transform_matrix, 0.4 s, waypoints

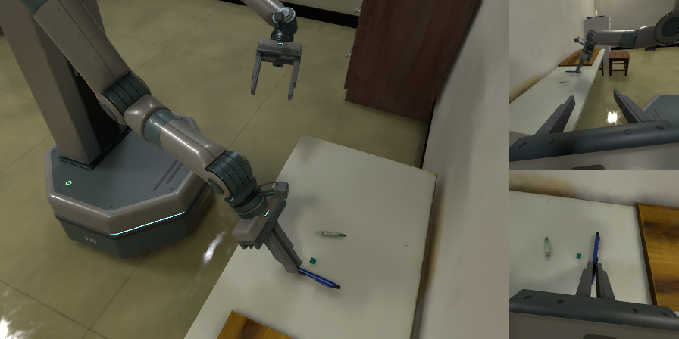R 687 -318 27, 59 -6 -81, -11 -99 0, 10. L 483 109 156, 17 -91 -37, -98 -20 3, 94. Camera 748 -750 748, -24 66 -71, 93 36 2
right matrix: 0.802 -0.113 0.586 0.687 -0.094 -0.994 -0.064 -0.318 0.589 -0.004 -0.808 0.027; gripper: 0.010
left matrix: 0.102 -0.980 0.170 0.483 -0.355 -0.196 -0.914 0.109 0.929 0.033 -0.368 0.156; gripper: 0.094

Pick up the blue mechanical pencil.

right matrix: 0.805 0.083 0.588 0.678 0.067 -0.997 0.050 -0.282 0.590 -0.001 -0.808 0.054; gripper: 0.000
left matrix: -0.086 -0.972 0.220 0.535 -0.606 -0.125 -0.786 0.084 0.791 -0.201 -0.578 0.134; gripper: 0.076
